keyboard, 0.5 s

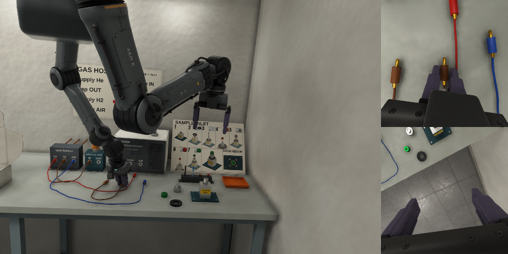R 84 203 942, -2 100 8, 98 4 -19, 94. L -273 554 1202, 11 91 39, 96 0 -28, 20. Base. Camera 1373, 2 21 98, 100 -8 0

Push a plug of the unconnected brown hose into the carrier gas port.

L> d1 f1 s2 q4 x20
